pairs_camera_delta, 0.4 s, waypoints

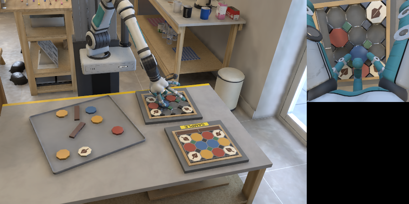R 63 -11 1603, 34 73 59, -68 63 -39, 99, tips 0 -119 127, 111 -36 130, 22 25 149, 12 -17 93, -28 -6 148. Base. Camera 969, 6 -81 -58

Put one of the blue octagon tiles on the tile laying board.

position x=+0 y=+8 z=+5 rotation rx=+0.0 ry=+0.1 rz=+0.1 grip=-15 thumb thumb_x=+0 thumb_y=+0 thumb_z=+0 index index_x=+0 index_y=+0 index_z=+0 middle middle_x=-11 middle_y=-7 middle_z=-4 ring ring_x=+0 ring_y=+0 ring_z=+0 little little_x=+13 little_y=+6 little_z=-6 | base forward=+0 left=+0 turn_left=+0.0
